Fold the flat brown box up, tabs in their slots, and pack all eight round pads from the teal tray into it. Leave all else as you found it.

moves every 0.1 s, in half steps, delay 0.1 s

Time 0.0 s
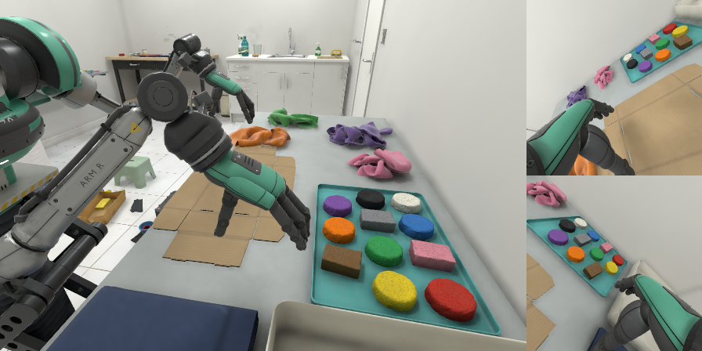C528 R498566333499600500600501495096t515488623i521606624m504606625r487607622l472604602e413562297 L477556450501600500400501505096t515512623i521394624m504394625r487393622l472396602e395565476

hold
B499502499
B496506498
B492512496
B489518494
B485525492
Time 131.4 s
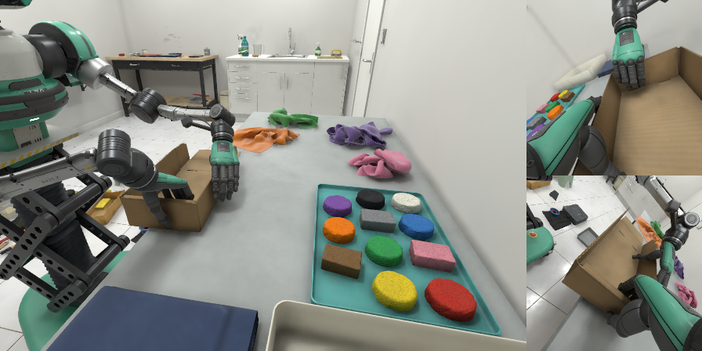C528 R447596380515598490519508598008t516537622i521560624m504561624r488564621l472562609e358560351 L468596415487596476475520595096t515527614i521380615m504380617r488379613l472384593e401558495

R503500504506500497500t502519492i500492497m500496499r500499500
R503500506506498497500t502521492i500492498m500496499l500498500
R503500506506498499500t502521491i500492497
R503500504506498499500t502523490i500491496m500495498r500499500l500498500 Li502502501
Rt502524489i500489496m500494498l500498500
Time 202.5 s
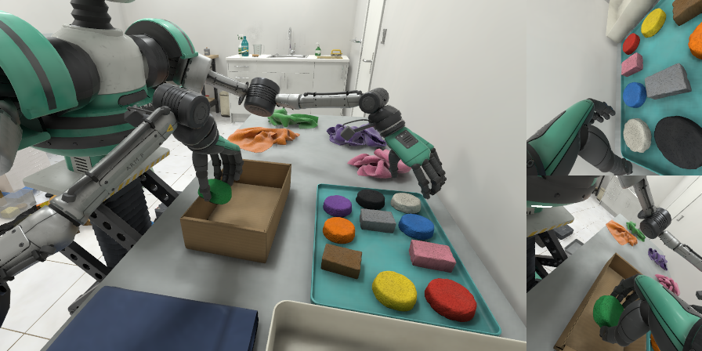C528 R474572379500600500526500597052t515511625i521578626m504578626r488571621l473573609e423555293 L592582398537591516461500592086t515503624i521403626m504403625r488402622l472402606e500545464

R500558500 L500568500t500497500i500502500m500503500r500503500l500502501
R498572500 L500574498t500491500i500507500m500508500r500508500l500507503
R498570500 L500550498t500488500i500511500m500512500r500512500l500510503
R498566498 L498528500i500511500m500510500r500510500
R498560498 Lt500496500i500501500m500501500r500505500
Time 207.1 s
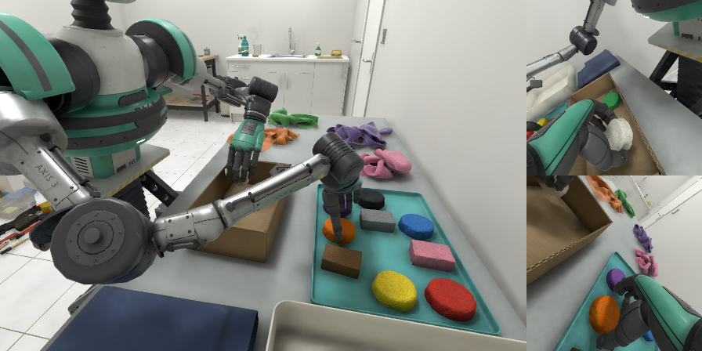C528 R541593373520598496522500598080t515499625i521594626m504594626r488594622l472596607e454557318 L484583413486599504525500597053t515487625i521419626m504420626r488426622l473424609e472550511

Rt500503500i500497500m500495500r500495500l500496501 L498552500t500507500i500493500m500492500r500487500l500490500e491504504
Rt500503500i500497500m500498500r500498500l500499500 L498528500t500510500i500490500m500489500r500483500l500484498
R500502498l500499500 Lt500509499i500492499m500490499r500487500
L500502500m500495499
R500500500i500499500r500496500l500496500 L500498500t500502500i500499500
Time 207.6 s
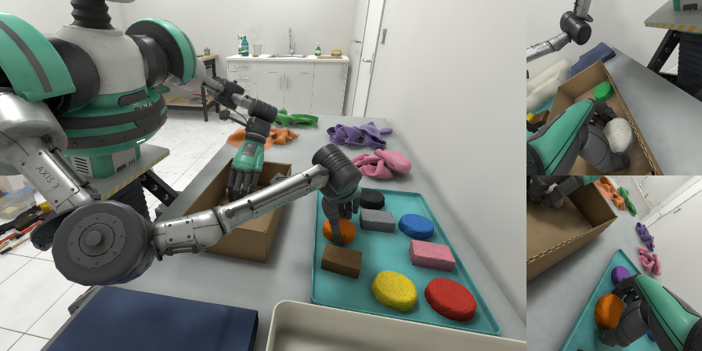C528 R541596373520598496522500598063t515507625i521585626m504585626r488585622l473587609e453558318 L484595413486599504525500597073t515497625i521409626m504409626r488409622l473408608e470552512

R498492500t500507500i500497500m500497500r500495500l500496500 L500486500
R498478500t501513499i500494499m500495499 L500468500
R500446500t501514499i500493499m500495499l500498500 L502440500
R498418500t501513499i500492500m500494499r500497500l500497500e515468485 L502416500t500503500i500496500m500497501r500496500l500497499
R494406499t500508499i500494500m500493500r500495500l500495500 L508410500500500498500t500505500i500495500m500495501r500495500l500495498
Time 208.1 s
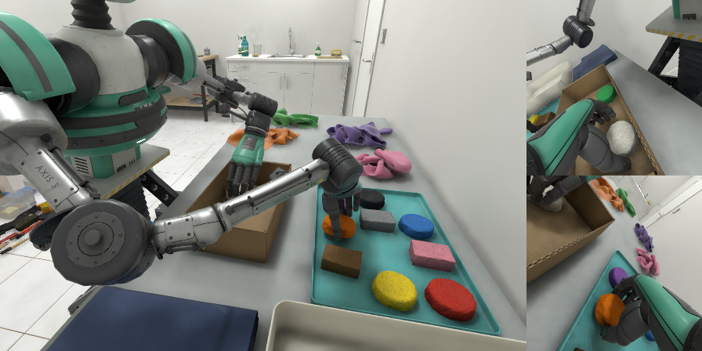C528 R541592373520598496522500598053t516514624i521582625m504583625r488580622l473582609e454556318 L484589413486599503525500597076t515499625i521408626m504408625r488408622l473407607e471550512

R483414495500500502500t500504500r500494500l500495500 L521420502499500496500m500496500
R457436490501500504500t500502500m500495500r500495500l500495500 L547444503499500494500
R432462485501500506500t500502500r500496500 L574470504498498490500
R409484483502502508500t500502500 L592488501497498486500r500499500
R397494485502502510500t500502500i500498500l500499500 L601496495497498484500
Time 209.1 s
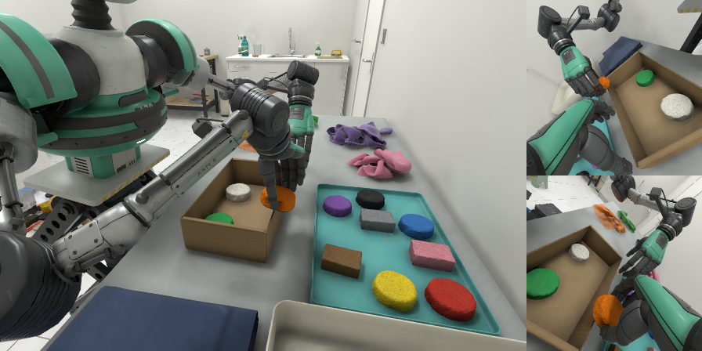C528 R507572369512599497524500597051t515512625i521579625m504578625r488572622l473574609e436555299 L518572410503600500523500597086t514504625i521403626m504403625r488402622l473402605e485550499

R392502531502502512500 L589532454495498483500
R392502531502502512500 L591534454495498483500
R399502528502502512500 L586532459497498484500
R436502518 L554520473498498488500
R477500507503500504500
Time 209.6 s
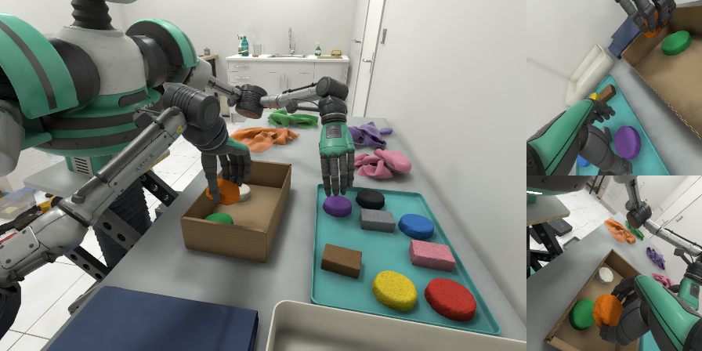C528 R477572378502600499525500597052t515512625i521579625m504578625r488572622l473574609e424555294 L544581397517598496521500598086t514504625i521403626m504403625r488402622l473402605e492553484

hold
hold
L500500500
hold
R500506500 L500504500
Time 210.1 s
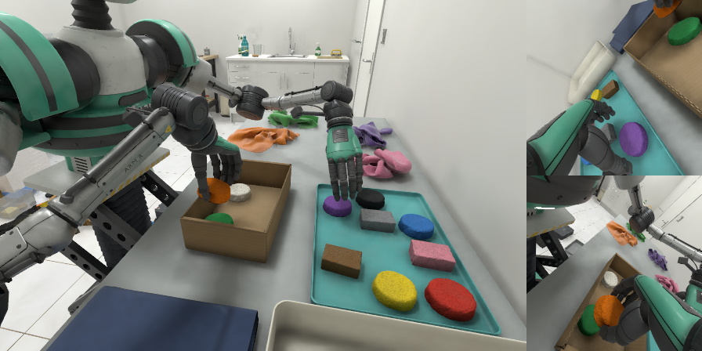C528 R474572378500600500525499597052t515512625i521579625m504578625r488572622l473574609e422555293 L547582396520598496521500598086t514504625i521403626m504403625r488402622l473402605e492553482

R500538502 L500530500
R503572504t500503500m500498500 L498556502t501498500i500502500m500503500r500502500l499495497
R503582504t499500500i500502500m500502500r500505500l500503501 L498562502t501493500i500507500m500508500r500507500l500498499
R500570502t500494500i500508500m500509500r500514501l500512501 L498552502t500489500i500511500m500512500r500511500l500502501e493510503
R500542500t500491500i500512500m500513500r500515501l500518499 L500534500t500490500i500511500m500506500r500511500l500503502
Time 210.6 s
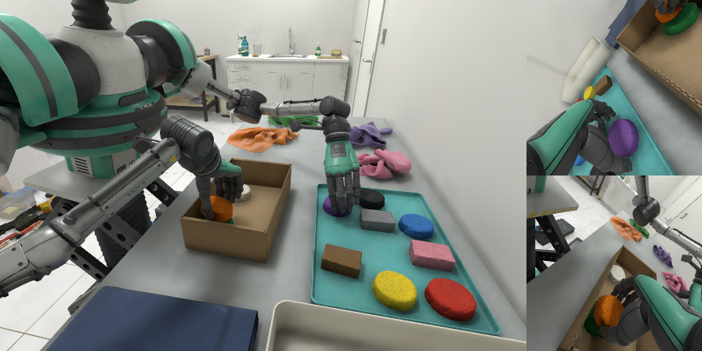C528 R474586379500600500525500597056t515510625i521581626m504580626r488575622l473576610e418558294 L547592396520598496521500598076t515499625i521408626m504408625r488407622l472399604e490556482

R500518500t500492500i500510500m500511500r500514500l500513498 L500518500t500497500i500504500m500505500r500504500l500503502
R500506500r500509499l500507498 Lt500497500i500503500m500503500r500503500l500502501
R500502500l500503499 Ll500506503
R500490500 L500500500l500509503
R500474500 Lt500499500i500501500r500504500l500511502
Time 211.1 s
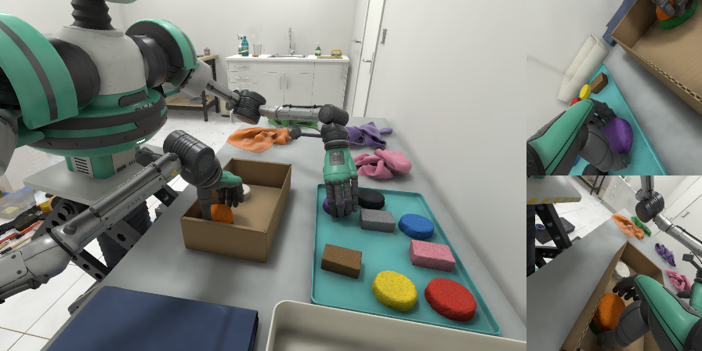C528 R474590379500600500525499597077t515501625i521592626m504593626r488592622l473593608e416559294 L547596396520598496521500598063t515493625i521415626m504415625r488415622l472406607e490557483

R502444500 L500498500t500493500i500504500m500503500r500505500l500511501
R506422497498502500500t500496500i500505500m500504500r500505500l499504498 L500492500t501487499i500507499m500504499
R522424488498504498500m500505500 L500470500t501486499i500507499m500505499r500503500
R544442475497508496500 L500446502t501487499i500508500m500506500r500504500l500503500
R568468460497514493500l500504498 L500428500t500492499i500506500m500506500r500505500l500505500
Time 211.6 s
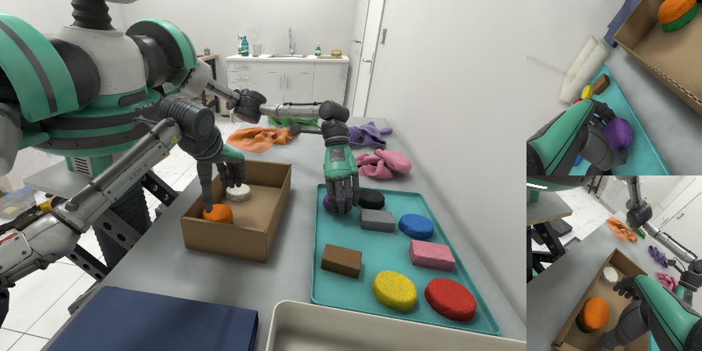C528 R477575377501600499527500596085t515497625i521597626m504597626r488597622l473594607e422556294 L547592396520598495521500598052t516485624i521419625m504418625r488421622l472419609e490556483

R584488451494516491500 L498424500t500496500r500505500l500506500
R596498449494518489500 L494426501m500505500r500505500l500505500
R600498450492518489500 L485434507501500504500t499499500
R601498452492520489500l499503499 L464454515502502508500l500502500
R601500456492520489500 L447472522502502510500r500502500
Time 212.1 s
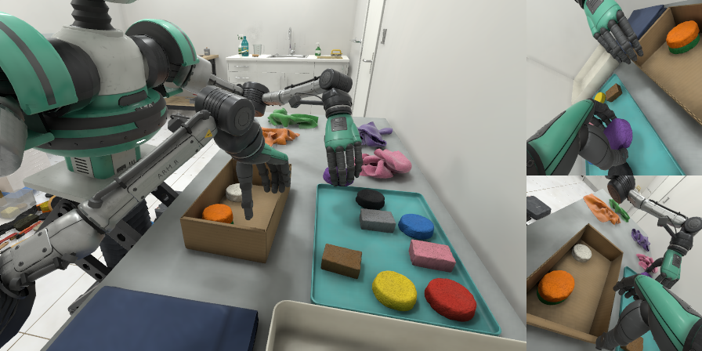C528 R501572364508599493542503591086t515497625i521598626m504597626r488597622l473595607e429554295 L544574397519598496521500598049t515486625i521422625m504422625r488427622l473426609e493550484

R604502457493518487500 L430488526504502511500t500497500i500502500
R604502457493518487500 L421494525505502513500t500497500
R601506456491520487500 L417498522503502514500t500498500
R601510456491520487500 L416500518503500514500
R601516456491518487500 L416500516503502516500
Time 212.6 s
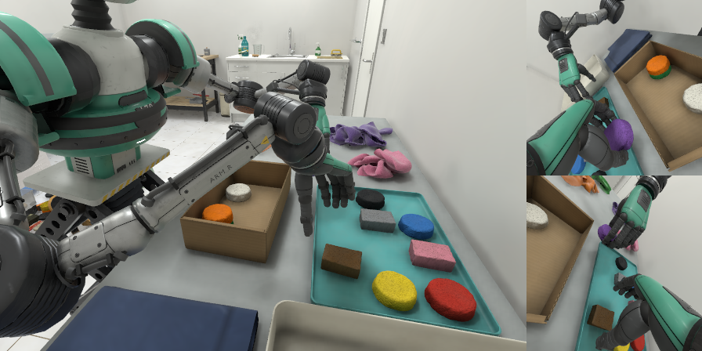C528 R528573352516598485557504582086t515497625i521598626m504597626r488597622l472598606e439552300 L525571403509600498523500597051t515488625i521422625m504423625r488428622l473426609e489551493

R601518454493518487500 L416498516503502516500m500501500
R601520452493518487500 L416498518503502516500i500501500e478492535
R601520452493520487500 L416500520505502513500
R601520454491520487500 L419500522503502514500
R601520454491518487500 L417500524503502516500
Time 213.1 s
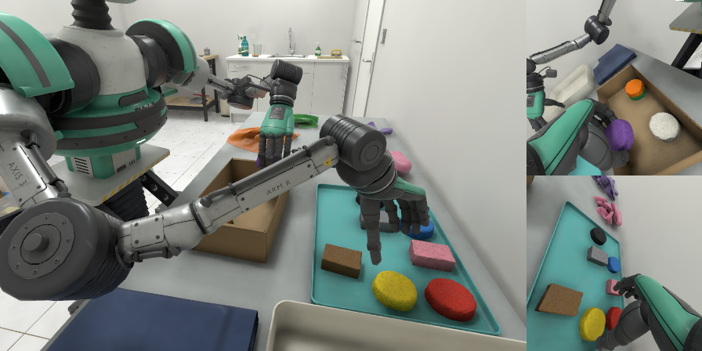C528 R552578341521595477569502572086t515497625i521598626m504598626r488597622l472598606e450550308 L504571408498600501524500597052t515489625i521422626m504422626r488428622l473426609e482550502

R601520454491518487500 L417500524503502516500
R594518457494518489500 L423498521503502514500
R560512472494512491500 L452498513
R522504490497504494500 L483498505501500504500
hold
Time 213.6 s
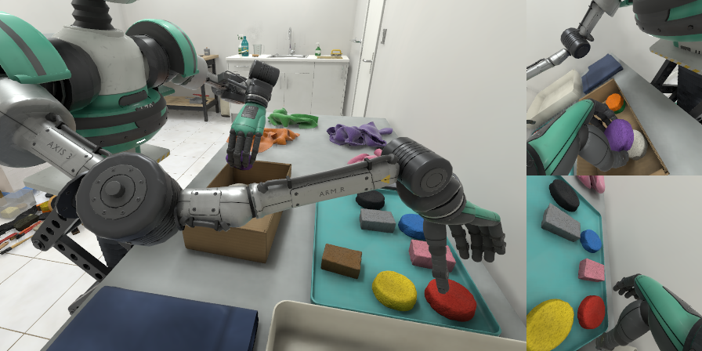C528 R576583330524592468579500561086t515497625i521598626m504598626r488597622l472598606e463544321 L485571414487599503525500597052t515489625i521421626m504422626r488429622l473426609e476547511

L500500498
R500504500500498500500 L500506498
R500522500500490500500 L500538498
R500542500500484500500t500501500i500498500m500498500r500498500l500498501 L500570498
R498560500498486500500t500506500i500492500m500492500r500492500l500493503 L499582496t500499500i500498500m500498500r500495500l500495501
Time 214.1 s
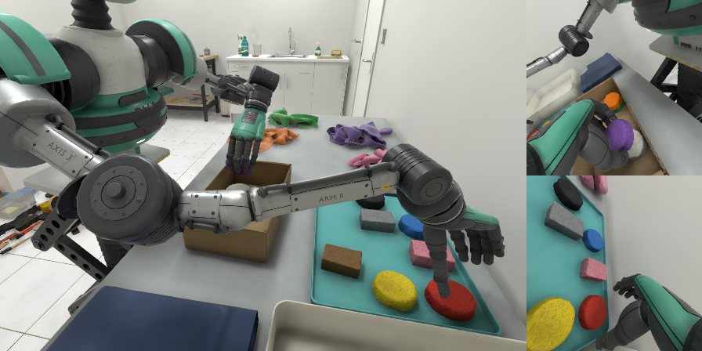C528 R576586330526592469576500565086t515497625i521598626m504597626r488597622l472598606e463544321 L485576413486599503525500597052t515489625i521421626m504422626r488429622l473426609e475548511

R500562500t500510500i500489500m500489500r500489500l500490503 L499570496t500506500i500491500m500491500r500487500l500487501
R500546500t500509500i500489500m500489500r500490500l500491502 L498544498t500509500i500488500m500487500r500484500l500481498
R500522500t500508500i500496500m500495500r500496500l500496501 L500520500t500508500i500489500m500489500r500486500
R498508500t500502500i500497500m500497500r500497500l500499500 L500506500i500494500r500490499
Li500498500
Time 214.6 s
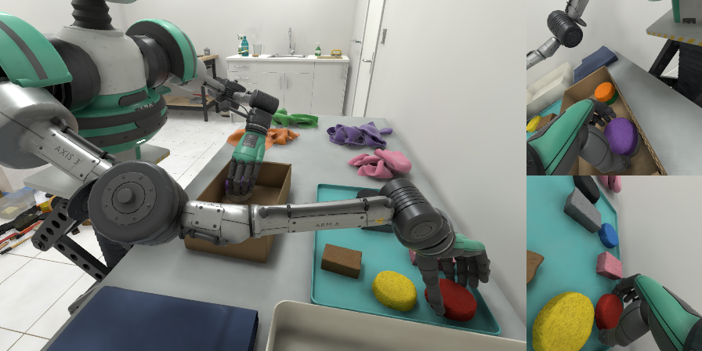C528 R576596330527591470573500568064t515507625i521586626m504586626r488586622l472587609e463547324 L485589412486599503525500597075t515498625i521408626m504408626r488411622l472407608e471552511

R500504498t500502500l500499500
R500500498
R500486500 L500494500
R500468500t501499500i500499500r500498500l500498500e499488486 L500482500
R500438500t501505500i500497500m500498500r500495500l500495500e500478480 L502450500
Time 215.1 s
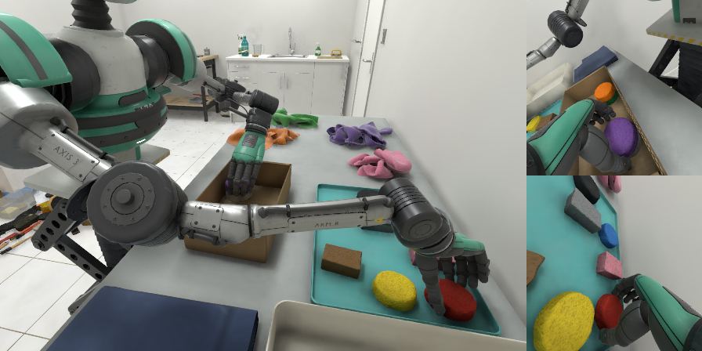C528 R576596330527591470573500568062t514507625i521585626m504585626r488584622l473586609e463547324 L484589412486599503525500597077t515499625i521407626m504407626r488407621l472406607e471552511

R498418500t501511499i500494499m500496499e500474480 L504424497t500504500i500496500m500496500r500496500l500497499
R491412506502498500500t501514499i500492500m500496499 L519422492499500494500r500495500l500496498
R480426512502496500500t500513499i500492500m500494499r500497500l500497500 L536438487498502490500
R461446520500494500500t500508500i500493500m500494500r500495500l500495500 L565462477497502484500i500499500
R443464531500490500500t500505500r500494500l500494500 L586484469494500479500l499497499
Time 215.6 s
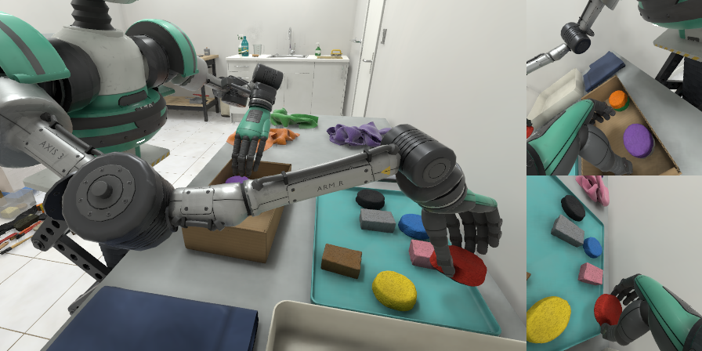C528 R573576332529591471572499569049t515516624i521580626m504581625r488578622l473580609e462542318 L490572410492600502526500597085t515503625i521403626m504404626r488402621l473405607e477549508

R426482541500486502500t500503500m500495500r500494500l500495500 L595496465493500475500
R415494547500484502500t500503500l500496500 L599500466493502473500
R408500549500482502500t500502500r500497500l500497500 L602500468493502473500
R406502549500482502500 L602502470492502471500
R405502547500482502500t500502500 L602502470492500471500
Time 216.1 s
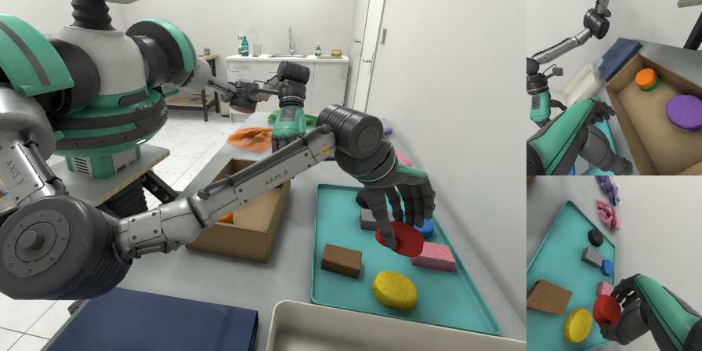C528 R552572343532591474562500578048t515514625i521578625m504577625r488571622l473573609e451549307 L517571402513599496527500596085t515503625i521403626m504403626r487402621l472402606e485552497

R407502545500482502500t500502499r500499500e446510466 L602506470492500471500
R407502547502482500500e449506469 L601510466491502473500
R408502550502482502500 L601514464491502473500
R411502556500482502500 L598520461493500473500
R413500558500482502500 L598524459492500471500
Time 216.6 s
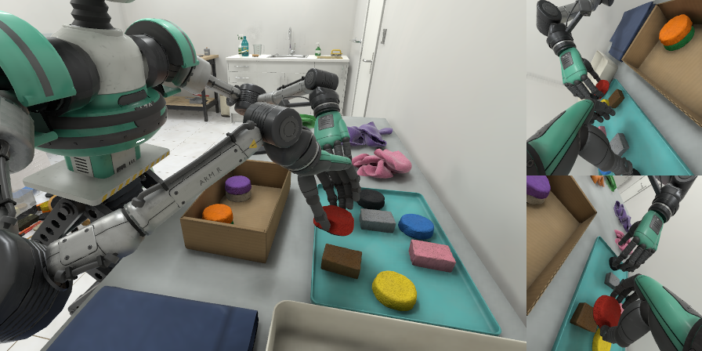C528 R528573355536591480549500587050t515512624i521577625m504576625r488570622l473573609e437553299 L544573392536593489528501596085t515503625i521403626m504403626r487402621l472402606e491552487

R413502558500482502500t500503500 L598526459492502471500
R413502556500482502500 L598524461492502471500
R413500556500482502500i500498500 L598524461492500471500
R411502556500482502500 L599526463492500471500
R411502554500482500500 L601528464492502471500
